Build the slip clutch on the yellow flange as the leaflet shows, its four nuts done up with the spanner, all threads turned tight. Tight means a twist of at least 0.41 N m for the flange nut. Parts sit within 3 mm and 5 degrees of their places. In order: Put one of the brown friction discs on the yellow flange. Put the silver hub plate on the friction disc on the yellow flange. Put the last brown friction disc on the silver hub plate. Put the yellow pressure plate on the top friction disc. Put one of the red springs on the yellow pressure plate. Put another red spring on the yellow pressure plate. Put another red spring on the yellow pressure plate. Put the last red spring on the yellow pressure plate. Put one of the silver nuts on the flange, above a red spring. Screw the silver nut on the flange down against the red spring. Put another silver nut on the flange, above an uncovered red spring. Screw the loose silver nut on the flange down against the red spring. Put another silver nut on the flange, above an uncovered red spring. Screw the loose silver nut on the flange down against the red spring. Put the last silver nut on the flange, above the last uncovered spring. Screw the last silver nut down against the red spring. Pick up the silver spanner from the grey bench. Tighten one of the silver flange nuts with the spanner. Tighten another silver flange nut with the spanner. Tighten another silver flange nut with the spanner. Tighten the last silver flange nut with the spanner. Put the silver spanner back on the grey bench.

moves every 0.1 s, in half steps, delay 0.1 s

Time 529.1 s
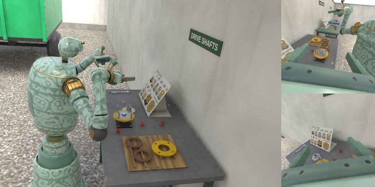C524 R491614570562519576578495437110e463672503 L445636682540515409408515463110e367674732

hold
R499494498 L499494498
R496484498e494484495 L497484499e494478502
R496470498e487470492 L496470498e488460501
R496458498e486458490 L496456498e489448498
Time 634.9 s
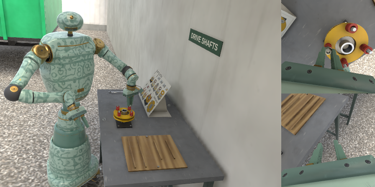C524 R437696546559570460443500418033e340643537 L498691627500600499422500437016e487651698

L497498499501618502500
L497498499498616501500
L497498499498608501500e485518493
L497498499500566500500
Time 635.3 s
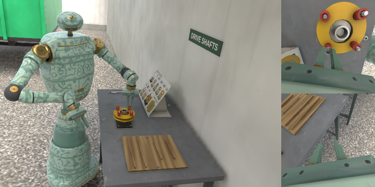C524 R437696546559570460443500418033e340643537 L498691627500600499402500520016e484654697

L499498498500524500500
hold
hold
L497498499500500500510
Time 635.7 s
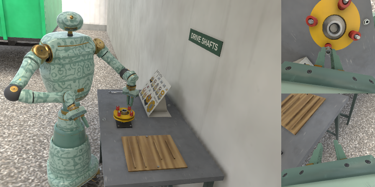C524 R436696546559570460443500418033e340643537 L498691627500600499412500548016e483656696

hold
hold
hold
L501500502500490500500
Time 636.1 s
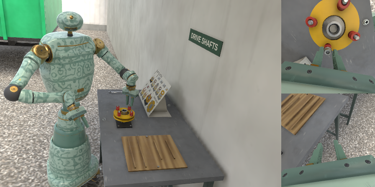C524 R436696546559570460443501418033e340643537 L498691627500600499413500549026e483656695

L501500502500450500500
L500500500500408500500
L500498500500388500500e512486506
L500498500500384500500
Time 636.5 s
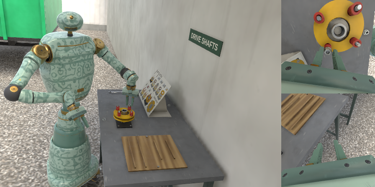C524 R436696546559570460443501418033e340643537 L498691627500600500401500515026e484654696

L498500501500384500500
L501498502499384498500
L498498501500384500500e509488506
L498498501500386500500
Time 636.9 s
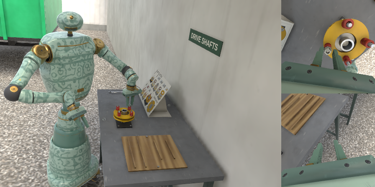C524 R436696546559570460443501418033e340643537 L498691627500600499425500433026e487650698

L500500500500384500500
L500500500500384500500e508488504
L500500500500384500500
L498498501500384500500
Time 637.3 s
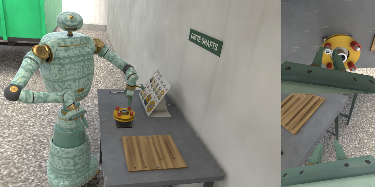C524 R436696546559570460443501418033e340643537 L498691627500600499503499400026e489648698

L501498502500384500500
L500500500500384500500e506488501
L500498500500384500500
L498498501500384500500
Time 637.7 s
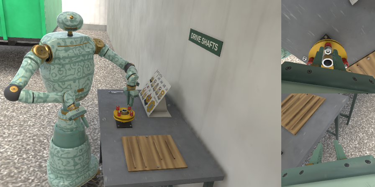C524 R436696546559570460443500418033e340643537 L498691627500600499578500438026e491644699

L498500501500384500500
L500500500500382500500e506490501
L500498500500384500500
L500498500500384500500
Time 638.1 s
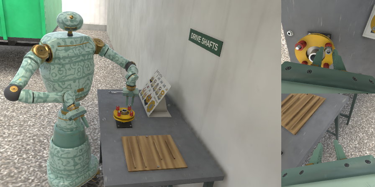C524 R436696546559570460443501418033e340643537 L498691627500600499598500520026e493641700

L498498501500384500500
L498500501500384500500
L501498502500384500500e504492502
L501498502500392500500
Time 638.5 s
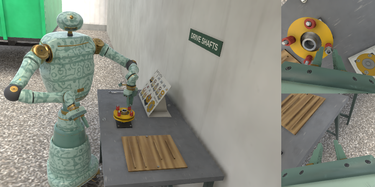C524 R436696546559570460443501418033e340643537 L498691627500600500547500588026e494638700

L500500500500432500500
L500500500500476500487
hold
hold
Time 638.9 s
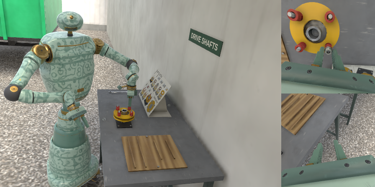C524 R436696546559570460443501418033e340643537 L498691627500600500497500600016e495637700

hold
L497498499500508500500
L497498499500548500500
L497498499498592501500
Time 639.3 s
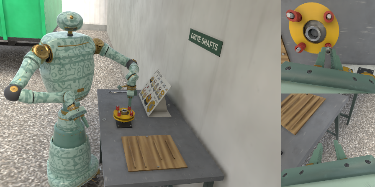C524 R437696546559570460443500418033e340643537 L498691627500600500504500600016e495637700

L497498499498614501500
L497498499500618500500e492518498
L497498499500618500500
L497498499500616500500
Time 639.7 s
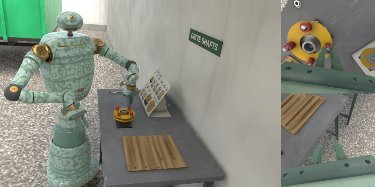C524 R437696546559570460443500418033e340643537 L498691627500600499576500564016e494640700

L497498499500616500500
L497498499501618502500
L497498499501618502500e491518497
L499498498500616500500
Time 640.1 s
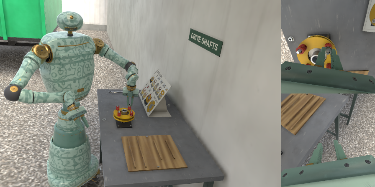C524 R437696546559570460443500418033e340643537 L498691627500600500598500482016e492642700

L499498498498616501500
L499498498498616501500
L499498498500616500500e491516497
L499498498500616500500
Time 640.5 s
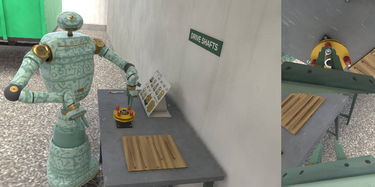C524 R436696546559570460443500418033e340643537 L498691627500600499550500413016e491645699

L499498498500616500500
L499498498498616501500e488518496
L499498498498616501500
L499498498500616500500
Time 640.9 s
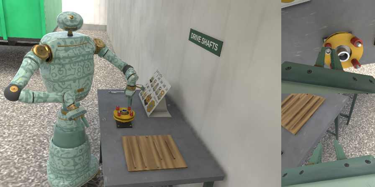C524 R436696546559570460443500418033e340643537 L498691627500600499466499406016e488649698

L499498498500616500500
L499498498500618500500e487518495
L499498498498616501500
L499498498498616501500
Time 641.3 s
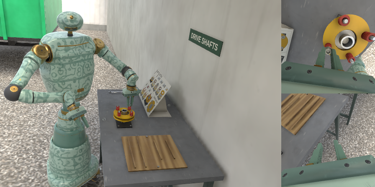C524 R436696546559570460443500418033e340643537 L498691627500600500406500466016e486652697

L499498498498618501500e485518493
L499498498500608500500
L499498498500568500500
hold
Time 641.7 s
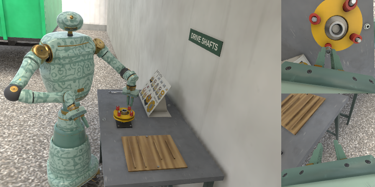C524 R436696546559570460443500418033e340643537 L498691627500600500410500544016e484655696

L497498499498504501500
hold
hold
L497498499500500500510
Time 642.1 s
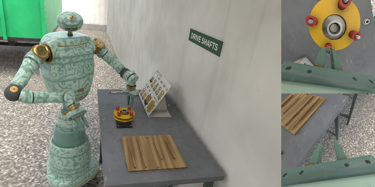C524 R437696546559570460443500418033e340643537 L498691627500600499412500548016e483656696

hold
hold
L500500500
L500500500500490500500
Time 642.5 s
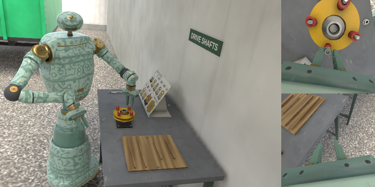C524 R436696546559570460443501418033e340643537 L498691627500600499413500549026e483656696

L500500500500452500500
L500498500500412500500e508490504
L500498500500394500500
L498498501500388500500
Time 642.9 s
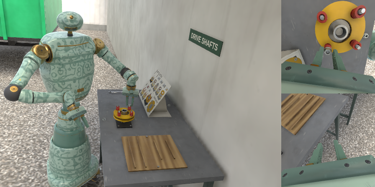C524 R436696546559570460443501418033e340643537 L498691627500600499400500506026e484654696

L499500503500388500500e510488508
L501500502500388500500
L500500500500390500500
L500498500500388500500
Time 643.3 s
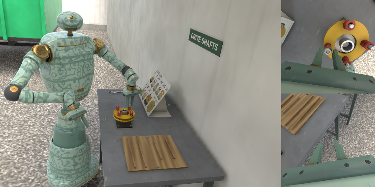C524 R436696546559570460443501418033e340643537 L498691627499600499429499430026e487651698

L500498500500388500500e508488504
L498498501500388500500
L498498501502390499500
L500500500500390500500
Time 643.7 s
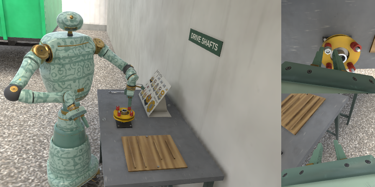C524 R436696546559570460443501418033e340643537 L498691627499600499505499400026e489648699

L500500500500388500500e507492503
L498500501500388500500
L498498501500388500500
L500498500500388500500
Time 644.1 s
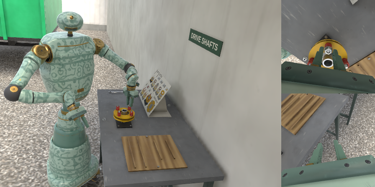C524 R436696546559570460443501418033e340643537 L498691627500600499578500437026e491645699

L500498500500390500500e504490499
L501498502500388500500
L500500500500388500500
L500500500500396500500
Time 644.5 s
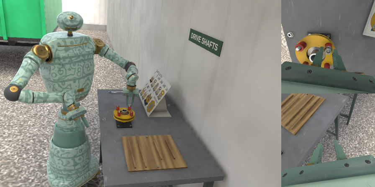C524 R436696546559570460443501418033e340643537 L498691627500600499599500515026e492642700

L500498500500434500500
L498498501500476500487
hold
hold
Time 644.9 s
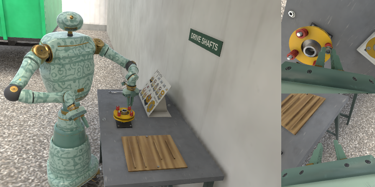C524 R436696546559570460443501418033e340643537 L498691627500600499585500553016e493640700

hold
L498500501500508500500
L498500501500546500500
L498500501500588500500e492514498
L498500501501608502500
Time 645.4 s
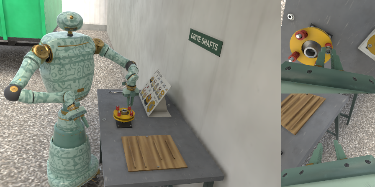C524 R436696546559570460443501418033e340643537 L498691627500600499592500539016e493641700

L498500501501612502500
L498500501500612500500
L498500501500612500500e492518498
L500500500500612500500
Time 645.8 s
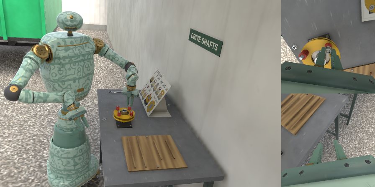C524 R436696546559570460443501418033e340643537 L498691627500600500591500459016e492643699

L500500500500612500500
L500500500500610500500
L500500500500610500500e488518496
L500500500500612500500
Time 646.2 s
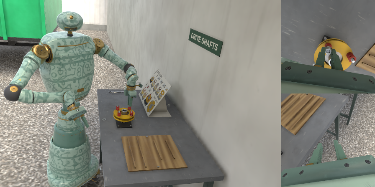C524 R436696546559570460443501418033e340643537 L498691627500600500531500405016e490646699

L499500498498612501500
L499500498498612501500
L499500498500610500500e488518494
L499500498500610500500
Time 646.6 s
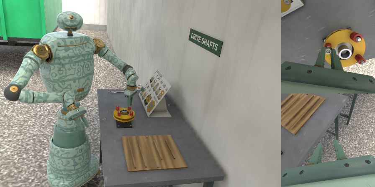C524 R436696546559570460443500418033e340643537 L498691627500600499450499414016e488649698

L499500498500612500500
L499500498498612501500e487516495
L499500498498612501500
L498500497500612500500
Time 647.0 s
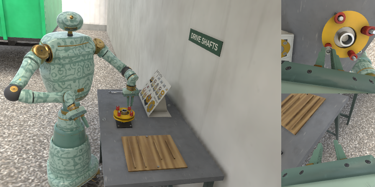C524 R436696546559570460443500418033e340643537 L498691627500600499402500479016e485653697

L498500497500604500500e487516492
L498500497498564501500
L498500497498524501500
hold
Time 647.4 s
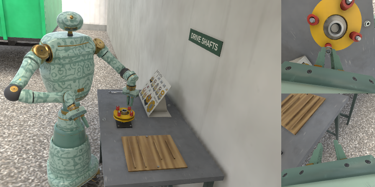C524 R436696546559570460443500418033e340643537 L498691627500600499411501546016e483656696

hold
L496500498500500500509
hold
hold
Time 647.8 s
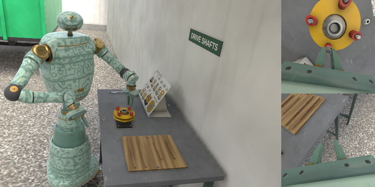C524 R436696546559570460443500418033e340643537 L498692627500600499412501548018e483656696

hold
L501498502498492501500
L501498502500452500500
L500500500500410500500
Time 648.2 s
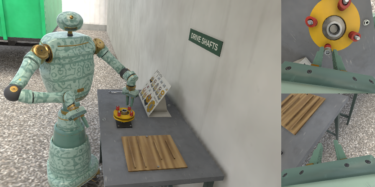C524 R436696546559570460443501418033e340643537 L498692627500600499411500547025e483656696

L500500500500392500500e509488503
L500498500500390500500
L498498501500388500500
L500498500500388500500
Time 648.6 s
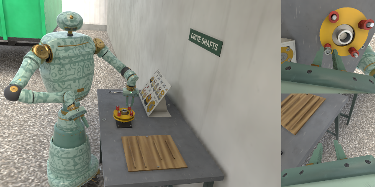C524 R436696546559570460443501418033e340643537 L498692627500600500403500475025e485653697

L500500500500390500500e508490504
L500500500500390500500
L498500501500388500500
L499498503500388500500e508488504
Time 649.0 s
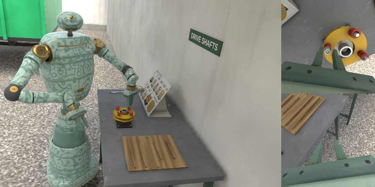C524 R436696546559570460443501418033e340643537 L498692627499600499454499411025e488650698

L498498501500388500500
L500498500500390500500
L500500500502390499500
L500498500500388500500e506490501
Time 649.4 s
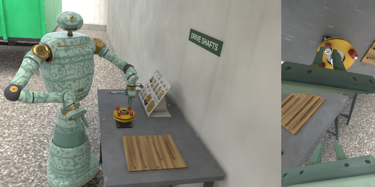C524 R436696546559570460443501418033e340643537 L498692627499600499535499406025e490647699

L498498501500388500500
L498500501500388500500
L500500500500388500500
L501500502500388500500
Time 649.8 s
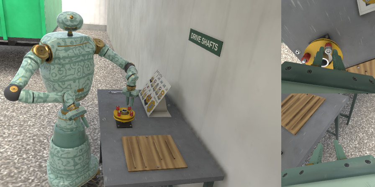C524 R436696546559570460443500418033e340643537 L498692627500600499593500464025e491644699

L501498502500390500500e506490501
L498498501500396500500
L498498501500434500500
L500498500500478500488
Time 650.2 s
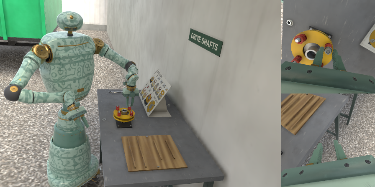C524 R436696546559570460443501418033e340643537 L498692627500600499590501543025e493641700

hold
L499500498500500500500
hold
L499500498500508500500
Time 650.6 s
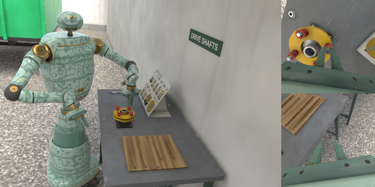C524 R436696546559570460443500418033e340643537 L498691627500600499585500552016e493641700

L499500498500548500500
L499500498500588500500
L499500498500608500500e492518498
L499500498500612500500
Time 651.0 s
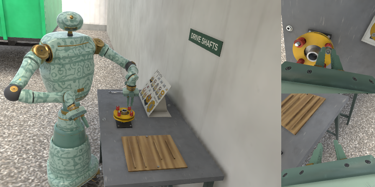C524 R436696546559570460443500418033e340643537 L498691627500600500599500512016e493641700

L499500498500614500500
L499500498498614501500
L499500498498612501500e489516498
L499500498500612500500
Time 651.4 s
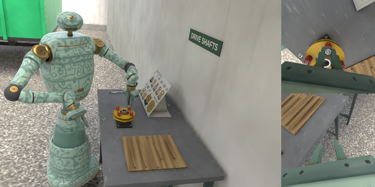C524 R436696546559570460443500418033e340643537 L498692627500600499575500434016e491644699

L499500498500614500500
L499500498500614500500e491518497
L499500498500612500500
L499500498500612500500
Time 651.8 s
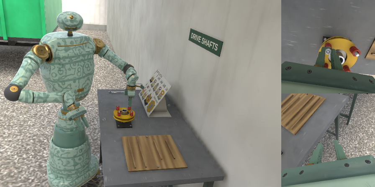C524 R436696546559570460443501418033e340643537 L498692627500600500502500400016e489647699

L499500498498614501500
L499500498498614501500e487518495
L499500498500612500500
L499500498500612500500
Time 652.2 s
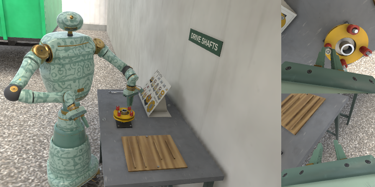C524 R436696546559570460443500418033e340643537 L498692627500600499427500432016e487650698

L499500498500612500500e487518495
L499500498500604500500
L499500498498566501500
L499500498498524501500
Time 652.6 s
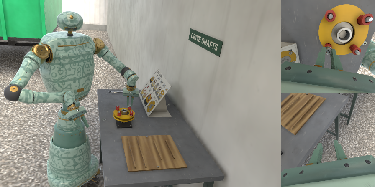C524 R436696546559570460443500418033e340643537 L498692627500600500400500502016e485653697

hold
hold
L497500499500500500510
hold
